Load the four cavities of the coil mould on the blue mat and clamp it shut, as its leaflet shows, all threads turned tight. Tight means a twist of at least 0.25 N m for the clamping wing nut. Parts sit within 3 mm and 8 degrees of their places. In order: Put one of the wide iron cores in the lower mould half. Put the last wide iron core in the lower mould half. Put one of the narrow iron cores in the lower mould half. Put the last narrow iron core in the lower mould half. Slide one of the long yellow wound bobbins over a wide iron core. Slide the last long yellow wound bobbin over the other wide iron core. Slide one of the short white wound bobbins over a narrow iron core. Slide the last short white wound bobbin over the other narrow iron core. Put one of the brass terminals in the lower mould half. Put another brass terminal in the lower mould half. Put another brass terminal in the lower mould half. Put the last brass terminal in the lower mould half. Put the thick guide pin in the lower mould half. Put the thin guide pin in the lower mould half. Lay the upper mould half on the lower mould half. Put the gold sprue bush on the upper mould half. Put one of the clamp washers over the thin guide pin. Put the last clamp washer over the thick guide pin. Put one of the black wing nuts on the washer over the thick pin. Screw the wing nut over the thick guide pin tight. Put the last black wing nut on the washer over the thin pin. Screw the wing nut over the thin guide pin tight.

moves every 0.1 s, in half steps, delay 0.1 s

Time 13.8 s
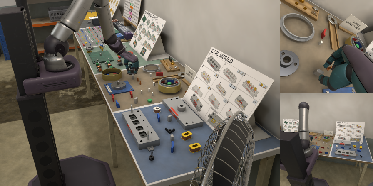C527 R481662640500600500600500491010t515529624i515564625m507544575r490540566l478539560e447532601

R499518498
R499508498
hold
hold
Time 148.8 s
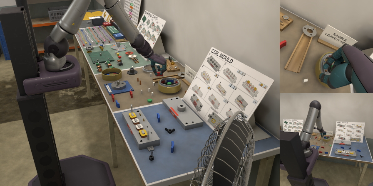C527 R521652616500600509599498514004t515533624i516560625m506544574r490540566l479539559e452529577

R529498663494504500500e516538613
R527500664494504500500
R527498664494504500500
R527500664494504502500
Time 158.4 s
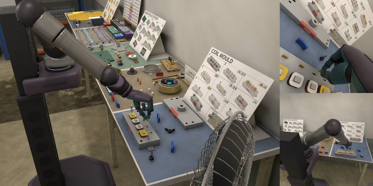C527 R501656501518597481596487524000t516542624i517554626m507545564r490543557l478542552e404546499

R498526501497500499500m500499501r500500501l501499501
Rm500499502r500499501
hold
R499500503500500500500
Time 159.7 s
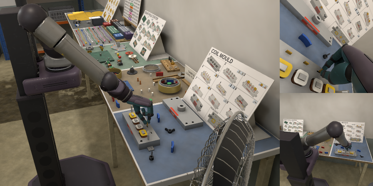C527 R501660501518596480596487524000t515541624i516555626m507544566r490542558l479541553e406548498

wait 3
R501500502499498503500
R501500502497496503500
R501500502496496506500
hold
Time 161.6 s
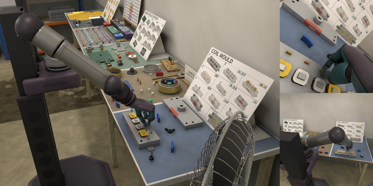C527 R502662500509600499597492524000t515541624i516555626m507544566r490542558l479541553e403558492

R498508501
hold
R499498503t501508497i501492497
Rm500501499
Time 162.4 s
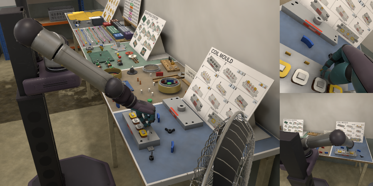C527 R502663500507600502597492524000t515541624i516555625m507545565r490542558l479541552e402559492

Rt501505499i501495499
Rt500501500i500499500
Rt500498500i500501500
Rt500496499i500503499
Rt500493499i499505499m500500502r500499501l500499501
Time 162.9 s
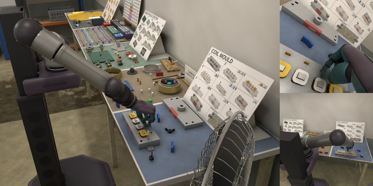C527 R502663500507600502597492524000t515540625i516556626m507545565r490543557l478542552e402559492

Rt500493500i499506500m500498504r500498503l500498504
Ri500503500m500499503r500499503l500499504
Rm500498504r500497504l500499503
R498498501i500499500m500499504r500498504
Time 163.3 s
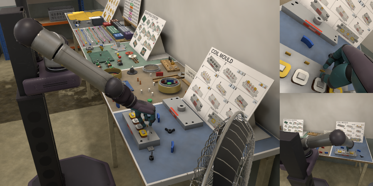C527 R502663500508600502597492524003t515535624i516561625m507544568r490541560l478540555e403559492

R498492501l501500502
R498482501m500500502r500500502
R499464503t500498501m500500502
R502452512m499501502r500501501l500500502
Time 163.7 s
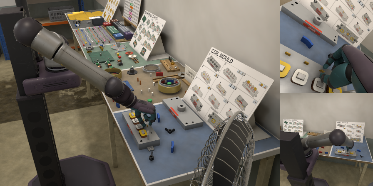C527 R502661500507600502597492524003t515533624i516560625m507543572r490539564l479540557e402558492

R505446532t500501500r500501501
R510452560t500501500r500501501
R518468593498502501500r500501501l500499501
R522484626
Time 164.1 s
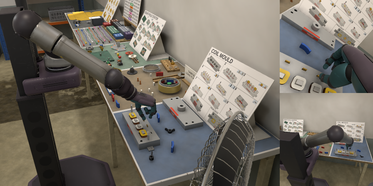C527 R503653505508600502597492524004t515533625i516560625m506543574r490540565l478540559e404549497

R526494648499504503500r500500501
R528498660501504502500l501500500
R529498663501506502500
R528498666
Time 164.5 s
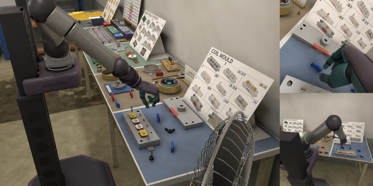C527 R508652529506600502597493522003t515533625i516560625m506543574r490540566l479539560e420538510

R528498666499504503500
R528498666499504503500
R529498668499504503500
R531496667498504501500
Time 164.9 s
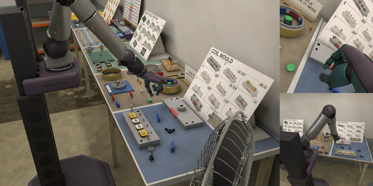C527 R512652552505600501598495520003t515533625i516560625m506543574r490540566l479539560e434531527

R529496668498504501500
R528496666498504501500
R527496664501504502500
R527498662501504502500
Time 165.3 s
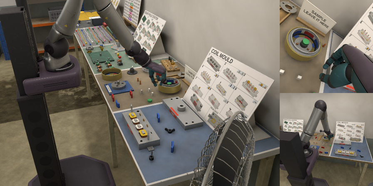C527 R518652579504600501598496517003t515533625i516560625m506543574r490540566l479539560e447526555

R527498658500504500500e503512675
R526498654498504501500e489520682
R525498650498504501500e471530690
R524498648
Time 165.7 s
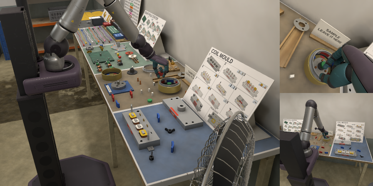C527 R524653607503600500599497514003t515533625i516560625m506543574r490540566l479539560e448528591

R525498650501502502500
R526496654500504500500
R528496660500504500500
R528494666498504501500
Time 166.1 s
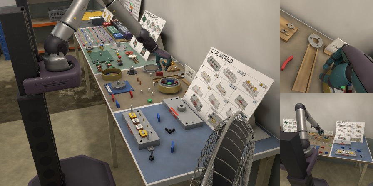C527 R528653628501600501599499512003t515533625i516560625m506543574r490540566l479539560e441536615

R528494666
R527496664498504501500
R527500651
R523506634500504500500
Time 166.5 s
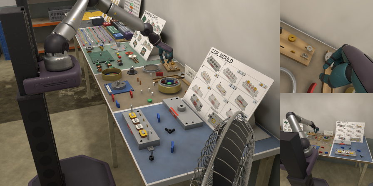C527 R534652659500600500599500510003t515533625i516560625m506543574r490540566l479539560e428561644

R516518602
R509530569
R504536537
R503530514
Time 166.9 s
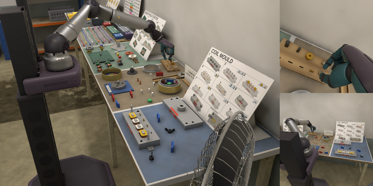C527 R537656676500600499600500509003t515533625i516560625m506543574r490540566l479539560e429573648

R501520504
hold
hold
hold
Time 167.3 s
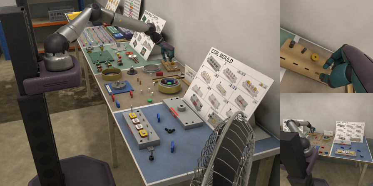C527 R537659677500600500600500509003t515533625i516560625m506543574r490540566l479539560e430575649

hold
hold
R499498496
R500498494
R499496492
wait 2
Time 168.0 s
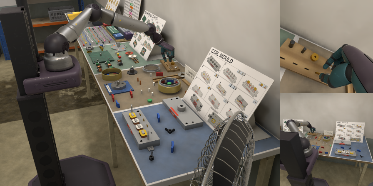C527 R537659677500600500600500509003t515533625i516560625m506543574r490540566l479539560e430575648

R497498499
hold
hold
R499504498
R499514498
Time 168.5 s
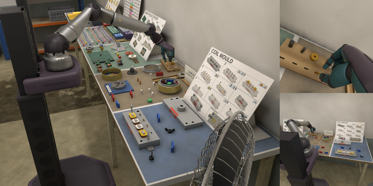C527 R537659677500600500600500509003t515533625i516560625m506543574r490540566l479539560e430575648

R499528496
R499538496
R499538496
R499530498
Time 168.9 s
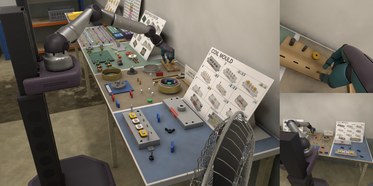C527 R537664676500600500600500509003t515533625i516560625m506543574r490540566l479539560e431578649

R499516498
hold
hold
hold
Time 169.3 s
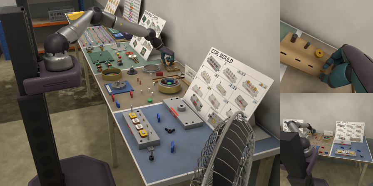C527 R537667677500600500600500509003t515533625i516560625m506543574r490540566l479539560e431579649

Rt500506499i500495500
hold
Rt500506500i501495500
Rt500504500i501494500
Rt500503500i501494499
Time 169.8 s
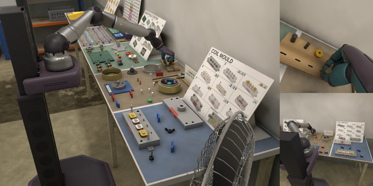C527 R537667677500600500600500509000t515539624i516556626m506543574r490540566l479539560e432579649

Ri500496499
Rt501506498i501493497m500500499r500500499l500500499
Rt501512495i502489495m501500497r500500497l500500497
Rt501513495i502487495
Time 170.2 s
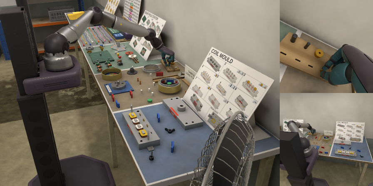C527 R537667677500600500600500509000t515540625i516554626m506544574r490540566l479539559e431579649

Rm500500497r500500497l501500497
Rm500500497r500500497l501501498
Rm500500497r500500497l501501498
Rm500500497r500500497l500500498
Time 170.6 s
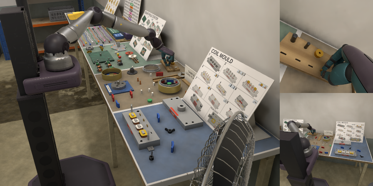C527 R537667677500600500600500509000t515541624i516553626m506544570r490540562l479539556e431579649

R499496496
R499490496m500500497r500501497l500500498
R499486498
R497482499m500500497l500501498e492500503
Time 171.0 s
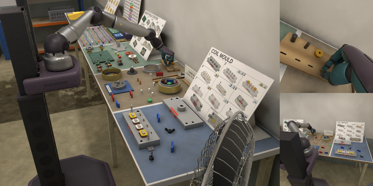C527 R537667676500600500600500509000t515541624i516553626m506544567r490540559l479540554e431579649

R497486499m500501498r499501498
R497490499
R499494498
Rm500501499r500502499l500501499
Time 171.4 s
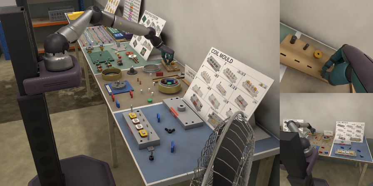C527 R537665677500600500600500509000t515541624i516553626m506545564r490541556l478541552e431579649

hold
hold
R499488496
R499474496
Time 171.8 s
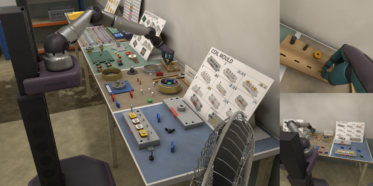C527 R537664677500600500600500509000t515541624i516553626m506546563r490543556l478542551e431578649

R497450491
R496432482
R492428458499500498500
R488436428497498499500
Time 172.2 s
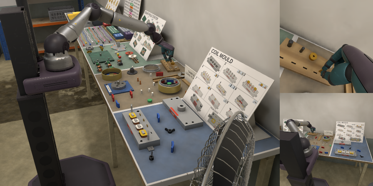C527 R537657675500600500600500509000t515541624i516553626m506546563r490543556l478542551e430574648

R482458392497498497500
R477476362496498495500
R473492342496498495500e509398442
R471496337496496495500e526394421
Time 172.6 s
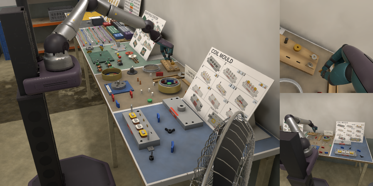C527 R533650655503600498599497510000t515541624i516553626m506546563r490543556l478542551e428556641

R471500332494496496500e544390396
R471500332494496496500
R472500334494496496500
R471498338494496496500
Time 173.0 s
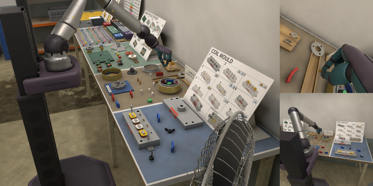C527 R529650628506600495599495512000t515541624i516553626m506546563r490543556l478542551e437537621

R471498338494496496500
R471496338495496493500
R473496336495496493500
R473494336495496493500
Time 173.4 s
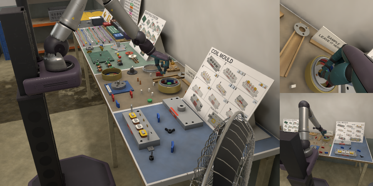C527 R524650601509599492599492515000t515541624i516553626m506546563r490543556l478542551e446527590

R472496334496496495500
R472498334496496495500
R471500332496496495500
R471500332496496495500
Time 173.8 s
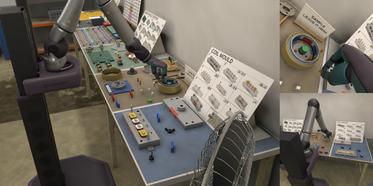C527 R520650575512599489598489517000t515541624i516553626m506546563r490543556l478542551e445524564

R471500332496496495500
R471500332496498495500
R471498332496498495500
R469498333496498495500
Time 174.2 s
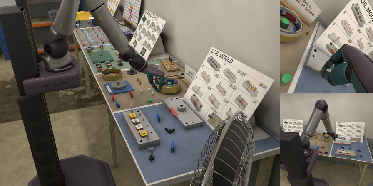C527 R515650548515598487597487519000t515541624i516553626m506546563r490543556l478542551e438526540

R469500333495496493500t502512496
R471498332494496494500
R471500332494496494500
R472500334
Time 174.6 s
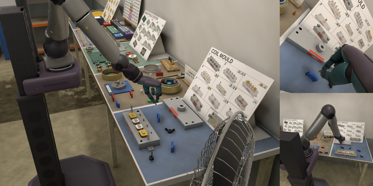C527 R511650521519597485596485522000t515541624i516553626m506546563r490543556l478542551e422533517

R472502340496498495500
R473506350495498493500
R477516379
R482528411496500495500
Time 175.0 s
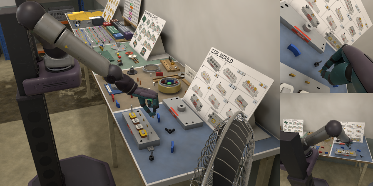C527 R506651496521596483596483524000t515541624i516553626m506546563r490543556l478542551e399552495

R490538448
R496544476
R498538494
R500528500
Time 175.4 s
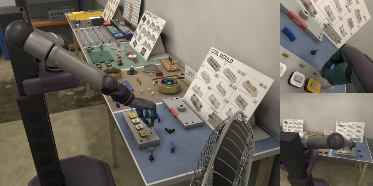C527 R505658489522596482595482524000t515541624i516553626m506546563r490543556l478542551e396562490

R499516503
hold
hold
hold
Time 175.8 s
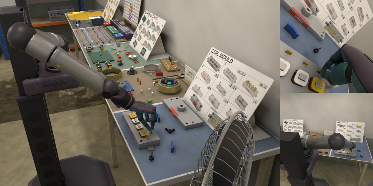C527 R505660489522596482595482524000t515541624i516553626m506546563r490543556l478542551e397562490

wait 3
R499498504
hold
R500498506
hold
hold
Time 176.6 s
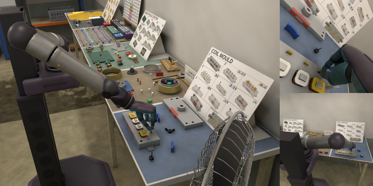C527 R505660490522596482595482524000t515541624i516553626m506546563r490543556l478542551e397561490

hold
hold
R499500503497500503500
R501500502496502508500
R501500504495504510500
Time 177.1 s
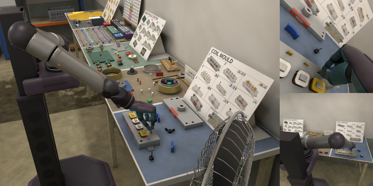C527 R505660490522596482596482524000t515541624i516553626m506546563r490543556l478542551e398561491

R503500501495506510500
R501502502
hold
R499502503
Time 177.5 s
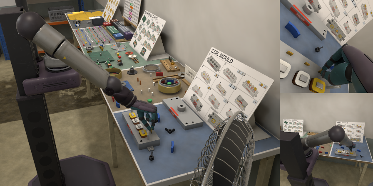C527 R505660490517596479597488522000t515541624i516553626m506546563r490543556l478542551e405554495

R499502503
R499504503503500501500
R500504500507500502500
R501504497517500505500
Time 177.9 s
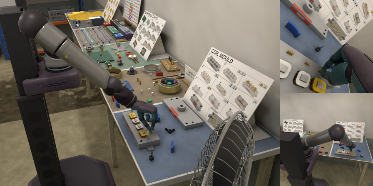C527 R505661490516596479597489522000t515541624i516553626m506546563r490543556l478542551e406553495

R502502493526500508500e446592453
R502502489534500512500
R502502489534500512500
R502504493524500509500
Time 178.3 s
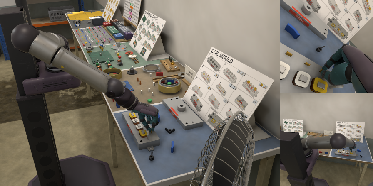C527 R506662489511599493598490520000t515541624i516553626m506546563r490543556l478542551e397569487

R499506498
R499508503
R499508503
hold
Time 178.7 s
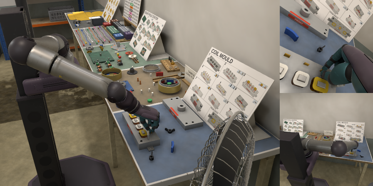C527 R506663489509600501598491519000t515541624i516554626m506546563r490543556l478542551e397574486

hold
R501500502
hold
hold
hold
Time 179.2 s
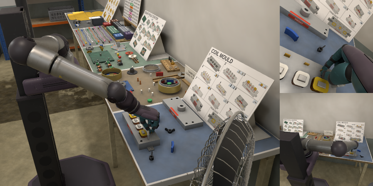C527 R506663489508600501598491519000t515541624i516554626m506546563r490543556l478542551e397574486

R498500501
hold
Rt502507498i501493498
Rt500501500i500499500
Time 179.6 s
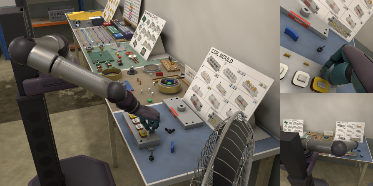C527 R506663489509600501598491519000t515541624i516554626m506546563r490543556l478542551e397574486

R499498503t500498500i500502500
Rt500495500i500503499
Rt500490500i499509499m500500502r500499502l500499501
Rt500485500i499512499m500498504r500498504l500499504
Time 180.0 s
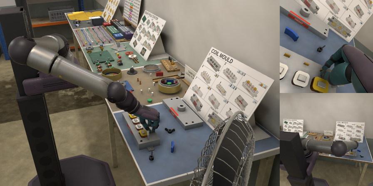C527 R506663489509600501598491519000t515539624i516557625m506546563r490543556l478542551e397573486

Rt500485500i499509500m500498508r500497505l500499503
Rt500486500m500499504r500499506l501499505
Rt500487501m500500502
Rt500487501i500499500m500500502r500500504l500500503
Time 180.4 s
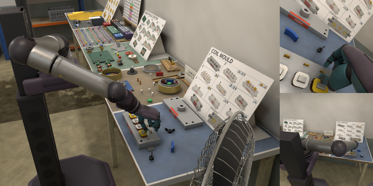C527 R506663489509600501598491519009t515531622i515567625m507543569r490540561l478540555e397573486

Rt499487502l500500502
R496500499t499486503r500500502
R496498499m500500502
R493494498t499486503m500500502r500500501l501500501
